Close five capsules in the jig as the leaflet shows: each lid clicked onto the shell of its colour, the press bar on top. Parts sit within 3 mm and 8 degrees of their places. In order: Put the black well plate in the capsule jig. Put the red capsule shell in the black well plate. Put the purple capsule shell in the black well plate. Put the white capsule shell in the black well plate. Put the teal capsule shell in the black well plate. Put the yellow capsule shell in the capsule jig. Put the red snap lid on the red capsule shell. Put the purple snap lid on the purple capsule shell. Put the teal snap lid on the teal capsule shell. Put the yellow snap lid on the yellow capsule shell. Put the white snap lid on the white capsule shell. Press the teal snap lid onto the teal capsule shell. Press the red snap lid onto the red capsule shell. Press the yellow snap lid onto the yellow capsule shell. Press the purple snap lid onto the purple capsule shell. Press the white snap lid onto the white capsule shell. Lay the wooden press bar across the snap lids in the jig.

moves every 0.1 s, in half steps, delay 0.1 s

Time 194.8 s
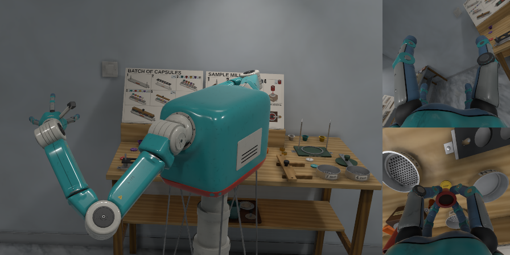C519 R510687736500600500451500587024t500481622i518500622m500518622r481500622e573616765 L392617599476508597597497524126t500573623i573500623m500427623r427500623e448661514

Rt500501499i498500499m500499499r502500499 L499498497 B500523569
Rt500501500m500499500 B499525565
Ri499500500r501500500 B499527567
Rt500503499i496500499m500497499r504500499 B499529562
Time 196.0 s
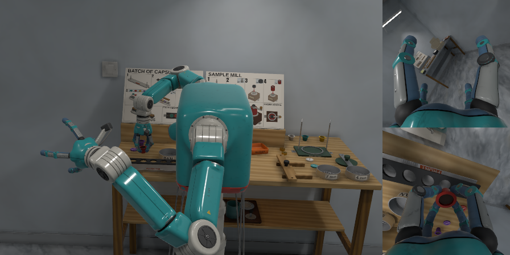C519 R453687717500600500414500552027t500479622i520500622m500520622r480500622e494616774 L418617540432508573573497569126t500573623i573500623m500427623r427500623e508661493

Rt500505498i492500497m500493497r508500497 B494540513
R504496501t500508497i488500495m500489495r512500495 L502496501 B485540510
Rm500490496 B471539517
Rt500506498i490500496 B458537522
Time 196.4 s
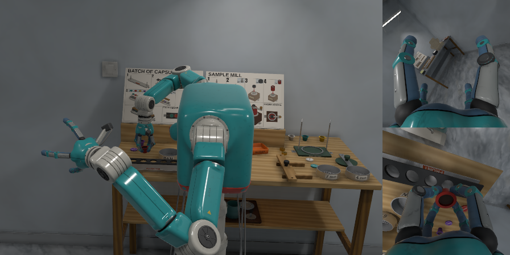C519 R456688718500600500415500552024t500481622i518500622m500518621r481500622e499616774 L419617541432508573573497568126t500573623i573500623m500427623r427500623e510661493

Ri492500497m500493498r509500497 B450536523
Rt500504498i493500497m500495498r507500497 B447535523
Rt500503499i494500498m500496499r506500498 B449534524
Rt500502499i496500498m500497499r504500498 L500498500 B455534524
